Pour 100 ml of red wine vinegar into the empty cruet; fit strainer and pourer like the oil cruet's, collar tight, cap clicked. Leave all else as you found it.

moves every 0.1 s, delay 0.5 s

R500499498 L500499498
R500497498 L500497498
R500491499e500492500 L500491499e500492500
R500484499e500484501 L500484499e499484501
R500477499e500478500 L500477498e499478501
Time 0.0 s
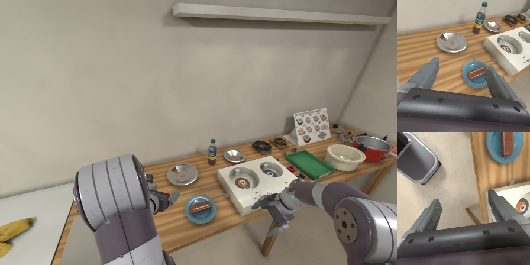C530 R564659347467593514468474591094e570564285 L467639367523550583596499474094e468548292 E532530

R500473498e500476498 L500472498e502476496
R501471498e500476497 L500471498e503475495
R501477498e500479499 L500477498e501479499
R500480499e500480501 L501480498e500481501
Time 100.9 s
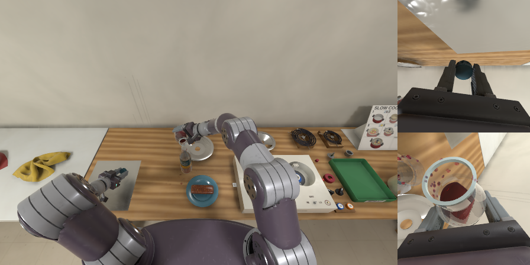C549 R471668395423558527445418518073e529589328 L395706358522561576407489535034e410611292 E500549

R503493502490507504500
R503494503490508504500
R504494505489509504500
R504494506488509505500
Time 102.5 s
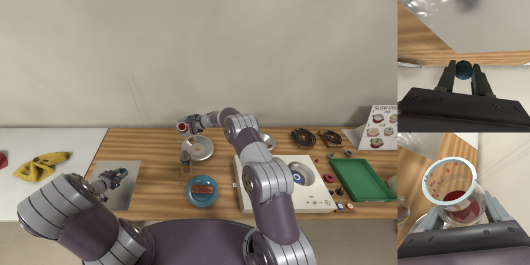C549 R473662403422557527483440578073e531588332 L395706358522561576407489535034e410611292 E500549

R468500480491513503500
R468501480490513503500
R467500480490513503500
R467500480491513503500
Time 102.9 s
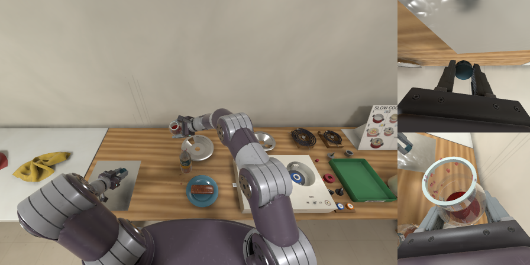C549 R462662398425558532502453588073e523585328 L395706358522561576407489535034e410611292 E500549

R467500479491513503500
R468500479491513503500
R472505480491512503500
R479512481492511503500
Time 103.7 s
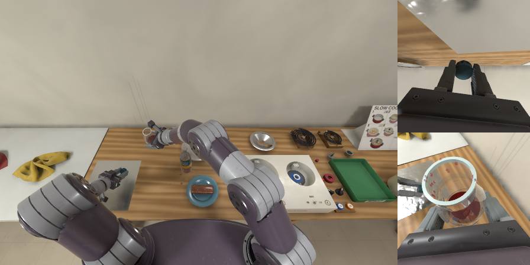C549 R433664382435563542540481590073e504583316 L395706358522561576407489535034e410611292 E500549

R511545483495505502500
R511544484496505502500
R511542485497504502500
R509537488497503502500
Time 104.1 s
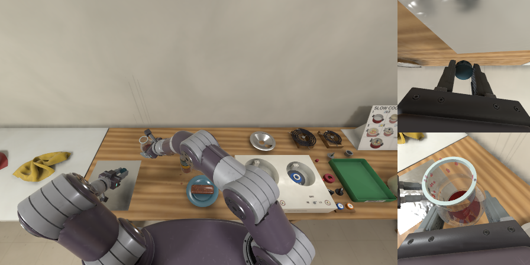C549 R431678375437565544551491586073e501592313 L395706359522561576407489535034e410611292 E500549

R507531492
R505525496
R503516498
R502509499
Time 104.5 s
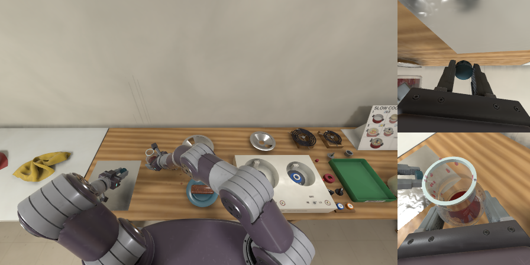C549 R435698369439566544556498583073e500605312 L395706359522561576407489535034e410611292 E500549

R502503499
R502500499
hold
hold
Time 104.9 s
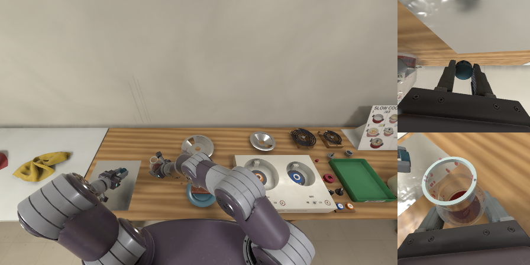C549 R437710367439566543557500582073e500615312 L395706358522561576407489535034e410611292 E500549

hold
R501500499
R502502499
R502503499
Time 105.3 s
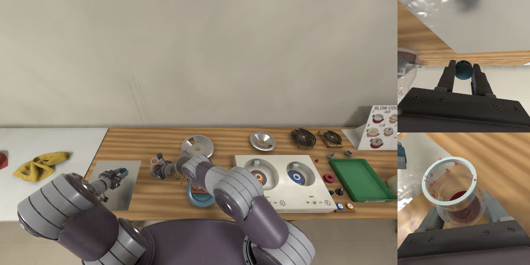C549 R437711367439566543557500582073e500616312 L395706359522561576407489535034e410611292 E500549

R502502499
R502503499
R501504499
R501504499
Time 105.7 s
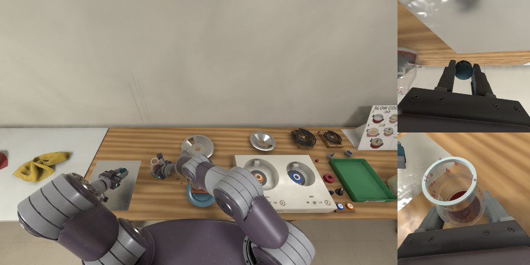C549 R437712368439566543557500582073e500617312 L395706359522561576407489535034e410611292 E500549

R501502499
R501498499
hold
hold
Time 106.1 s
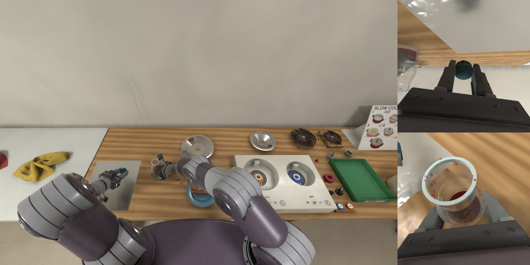C549 R437714368439566543557500582073e500619312 L395706359522561576407489535034e410611292 E500549

R501498499
hold
hold
R501499499500500500521
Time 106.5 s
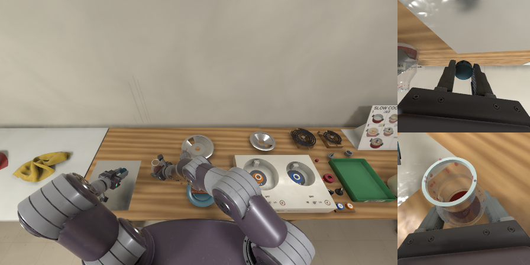C549 R437714368439566543557500582073e500620312 L395706359522561576407489535034e410611292 E500549

hold
hold
hold
hold
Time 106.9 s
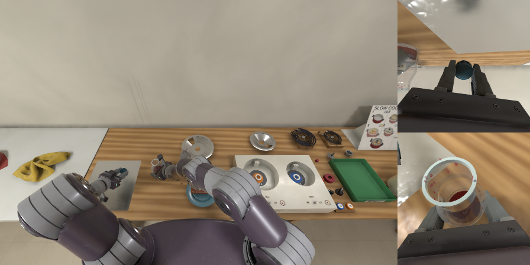C549 R437714368439566543557500582073e500620312 L395706359522561576407489535034e410611292 E500549

hold
hold
R504497497
R508494494
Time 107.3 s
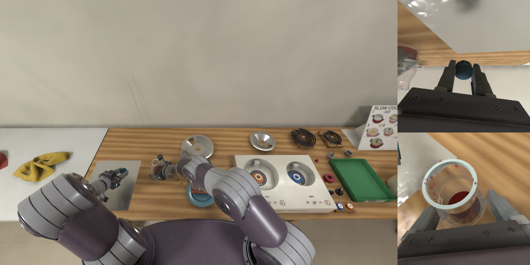C549 R437714368439566543557500582094e500620313 L395706359522561576407489535034e410611292 E500549

R515489489
R522484483
R529479479
R534476476
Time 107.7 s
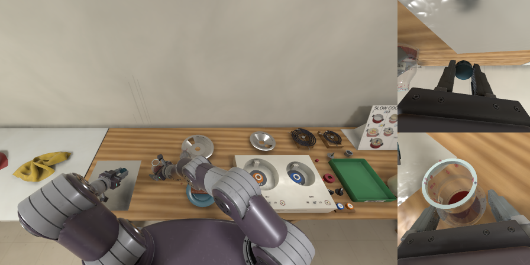C549 R438714367439566543557500582094e500619312 L395706359522561576407489535034e410611292 E500549

R539477473499498501500
R543482471499497502500
R546487472500496502500
R548491474501496502500
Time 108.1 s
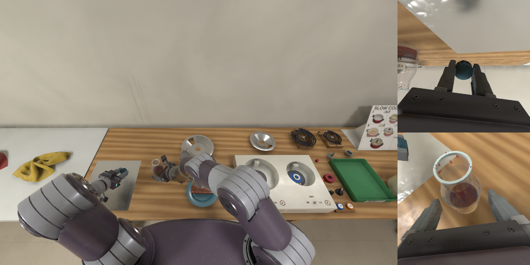C549 R446708361439566544558499582094e504609311 L395706359522561576407489536034e410611292 E500549

R550492478501497502500e534490499
R551491485501499503500e539493495
R550490498501501503500e541494497
R547489511501503503500e537495504
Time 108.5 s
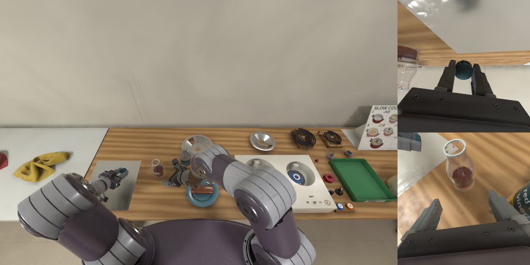C549 R463700351436565541555501584094e513597309 L395706359522561576407489536034e410611292 E500549

R536489525502503503500
R526490536502503502500
R515493534502502502500
R508494525
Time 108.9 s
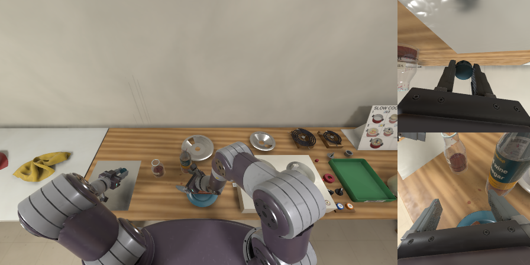C549 R484697345433562541553501584094e529593308 L395706359522561576407489536034e410612292 E500549

R504496513
R502498504501500500500
hold
hold
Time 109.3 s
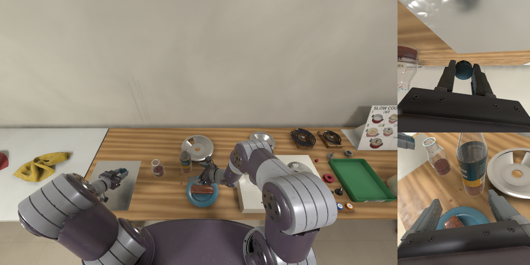C549 R496693358433558545556501583094e538593313 L395707359522561576407489535034e410612292 E500549

R496504503501500501500
R490510507502500502500
R482519513502500502500
R477525518502501503500
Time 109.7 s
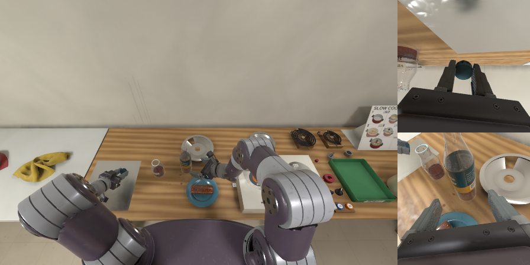C549 R496693361432558546556500583094e539594314 L395706359522561576407489535034e410612292 E500549

R473530519502501502500
R473529518502500501500
R477525516
R482518512
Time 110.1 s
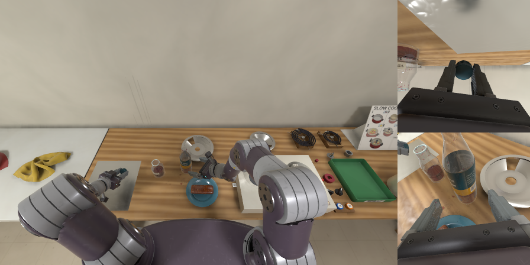C549 R492697365431555547556500583094e536600316 L395707359522561576407489535034e410612292 E500549

R488511508500501500500
R493505505
R497501502
hold
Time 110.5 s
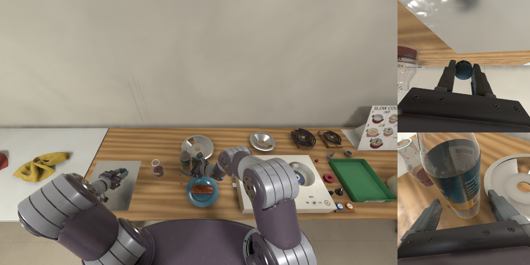C549 R481709373430553548556500583094e530615319 L395707358522561576407489535034e410612292 E500549

hold
hold
hold
hold
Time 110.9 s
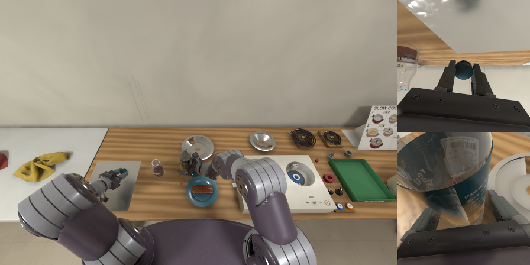C549 R477713375430553548557500582094e527619320 L395707358522561576407489535034e410612292 E500549

R501499500
hold
hold
hold
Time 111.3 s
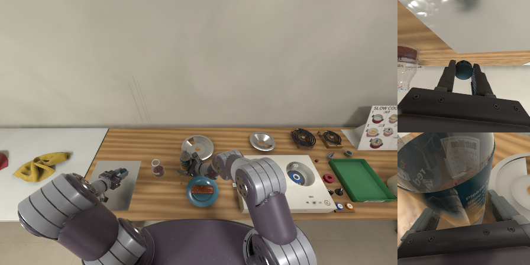C549 R477713375430553548557500582094e527619320 L395707359522561576407489535034e410612292 E500549

R501499499500500500461 L501491499
L503482499499499498500
L510473500495495493500
L519469501490490486500
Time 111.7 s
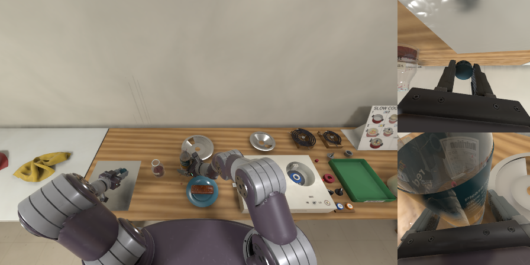C549 R477713376430553548557500582094e527619320 L395707359522561576407489535034e410612292 E500549

L531471502483483477500
L540476503478477470500
R501499500500500500493 L545479504474473468500
L547480504472470469500
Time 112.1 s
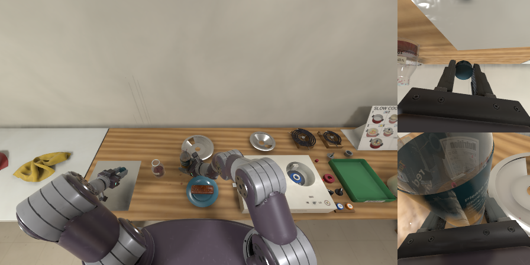C549 R477713376430553548557500582063e527619320 L396700359522562575406494532034e412605292 E500549

L548480503471467472500
L548480503471465475500
L549479503471462478500
L548480503472462482500
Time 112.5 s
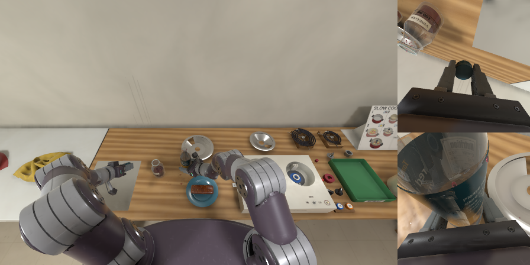C549 R476713376430553548557500582061e527619320 L411690360526574562406535497034e419588297 E500549

L545481502475463487500
R501499499500500500504 L542482502477464490500
L538483502480466493500
L535484502482467496500
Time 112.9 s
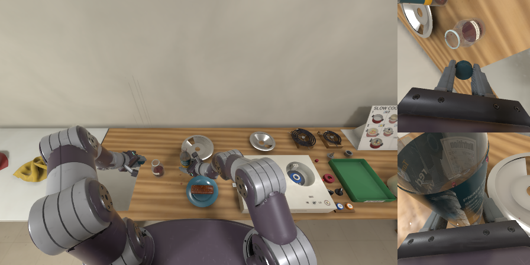C549 R476713376430553548557500582061e527619320 L430682361527586542441550437034e429571307 E500549

L533485502484468498500
L534485502485466499500
L534484502486465501500
L534483502487464502500
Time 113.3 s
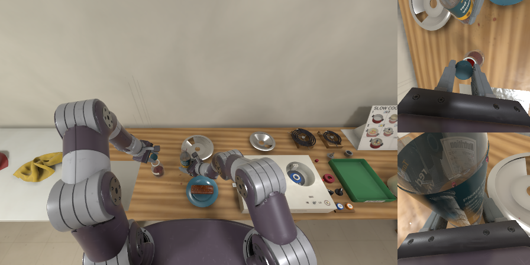C549 R476713376430553548557500582061e527619320 L447674362523594525490528404034e441559314 E500549

L536482503488460504500
L537481503489458507500
L531485502492465507500
L521489501495476505500
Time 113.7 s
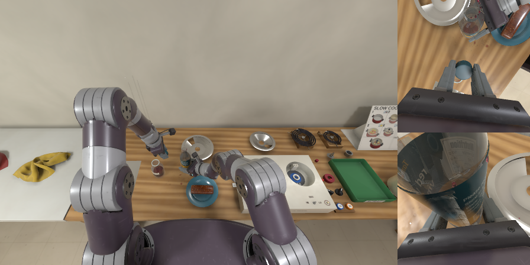C549 R476713376430553548557500582061e526619320 L461668364514598513537507407034e452555316 E500549

L510494500498487502500
L503498499
hold
hold
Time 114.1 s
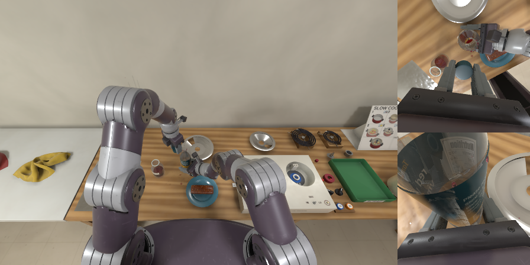C549 R476713376430553548557500582061e526619320 L475661365502600502580500439034e464555315 E500549

hold
hold
R500499499
R499499499
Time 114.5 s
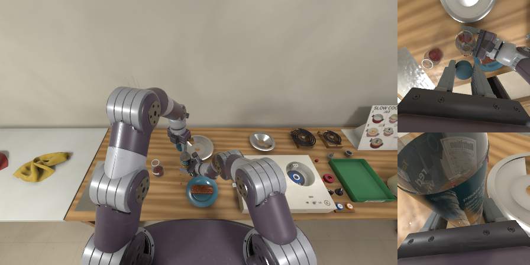C549 R476713376430553548557500582061e526619320 L478660365500600500586500449034e466556315 E500549

hold
hold
hold
hold
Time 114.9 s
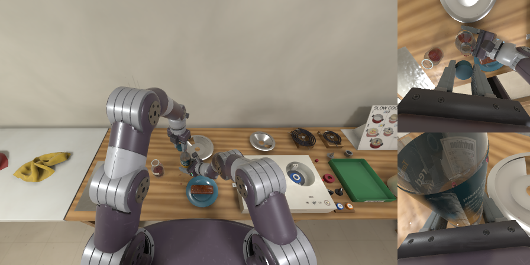C549 R476713376430553548557500582061e526619320 L478660365500600500586500449034e466556315 E500549

L503503504
L505508508499500500500
L507513511
L507516511
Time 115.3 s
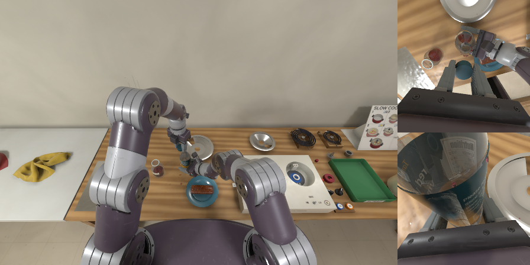C549 R476713376430553548557500582061e526619320 L478660365500600500586500449034e466556315 E500549

L505514507
L502509502
R500499498
L500500499
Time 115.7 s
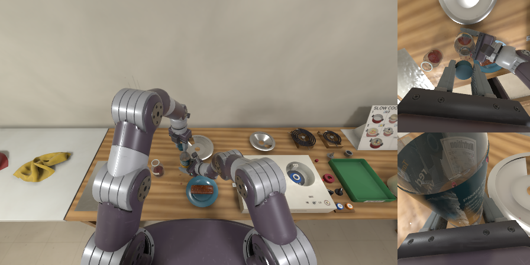C549 R476713376430553548557500582061e526619320 L480663369500600499586500449034e467560319 E500549

hold
hold
hold
L500501498
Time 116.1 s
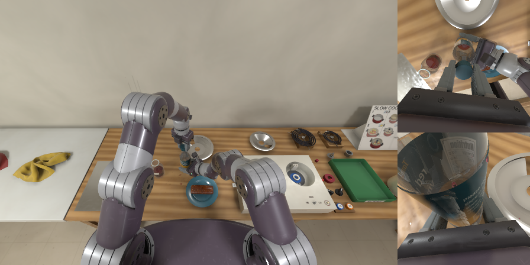C549 R476713375430553548557500582061e526619319 L481668371500600499586500449034e468563322 E500549

L501503498
L501505499
L500505499
L500505499
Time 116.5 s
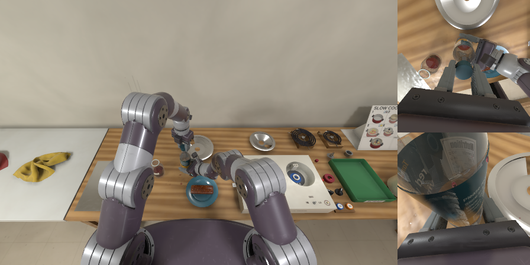C549 R476713375430553548557500582061e526619320 L481668371500600499586500449034e468563322 E500549

L500504499
L500504499
L500504499
L500499499
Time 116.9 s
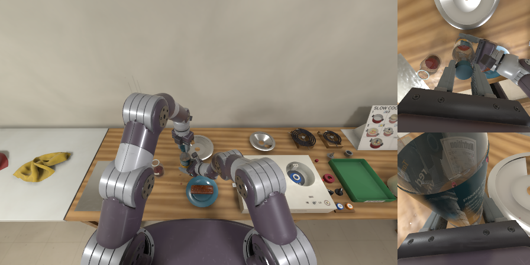C549 R476713375430553548557500582061e526619320 L481670371500600499586500449034e468565323 E500549

hold
hold
hold
hold
